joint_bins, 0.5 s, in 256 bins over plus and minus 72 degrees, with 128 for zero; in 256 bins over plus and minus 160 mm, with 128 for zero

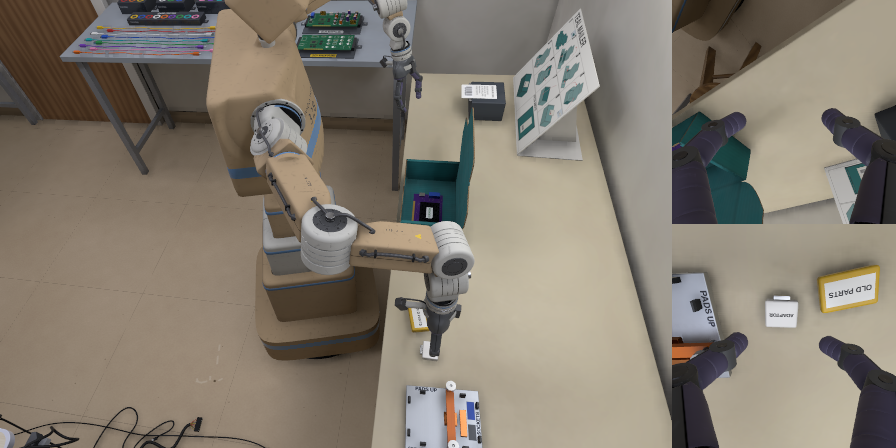R joints 123 77 -132 79 -80 9 17, 308 -604 891, 0 0 -100, 29 96 0, 62, tips 0 -40 146, 0 39 147. L joints 108 29 -104 111 -67 2 38, 409 151 941, 18 -18 -97, 71 71 0, 65, tips 0 41 146, 0 -41 147. Torso joints 486. Base. Camera 131 -1013 1822, 0 63 -78, 99 -10 -9

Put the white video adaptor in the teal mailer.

111 127 126 127 146 129 131 96 128 135 127 128 119 127 128 128 128 128 128 128 128 132 128 128 128 128 128 128 128 128 128 128
